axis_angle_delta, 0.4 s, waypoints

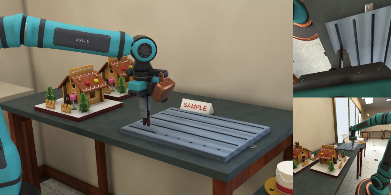R 472 -187 73, 0 0 -100, 97 23 0, 7. Camera -232 -1210 474, 55 79 -27, 81 -58 -4

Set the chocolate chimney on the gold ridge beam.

position: 0.1 13.9 8.3; rotation: 0.29 0.30 0.91 0.6; gripper: 0.8
